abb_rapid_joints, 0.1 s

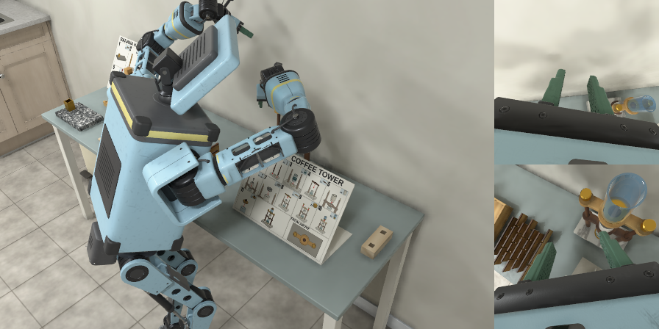R joints 131 14 -93 96 -83 56 21, 488 105 366, 25 53 -81, 90 -43 0, 69. L joints 133 70 -71 109 -106 87 42, 532 409 522, 77 8 -63, 10 -99 0, 36. Torso joints 444. Base. Camera -181 -1178 1207, 32 72 -61, 91 -42 -3
T_ROB_R: MoveAbsJ [131.5,14.2,-93.1,96.4,-83.0,55.7,20.8], vmax, fine, tool0;
T_ROB_R: g_MoveTo 69.0;
T_ROB_L: MoveAbsJ [132.8,70.4,-71.2,109.0,-105.9,86.8,41.8], vmax, fine, tool0;
T_ROB_L: g_MoveTo 36.1;
Set_torso [444.1];
Set_base [0.0,0.0,0.0];

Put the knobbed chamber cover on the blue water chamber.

T_ROB_R: MoveAbsJ [129.3,15.1,-93.8,104.5,-87.1,51.9,22.8], vmax, fine, tool0;
T_ROB_R: g_MoveTo 50.5;
T_ROB_L: MoveAbsJ [132.8,70.4,-71.2,109.0,-106.0,86.8,41.8], vmax, fine, tool0;
